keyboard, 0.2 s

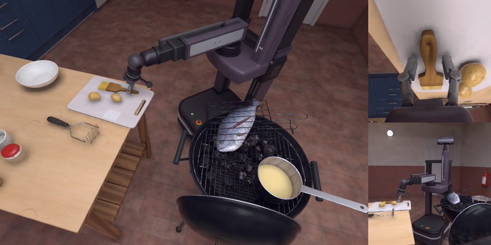R -244 754 756, -29 95 6, -21 -1 -98, 37. Camera 849, 5 81 59, 100 -6 0

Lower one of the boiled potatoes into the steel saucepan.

> r22
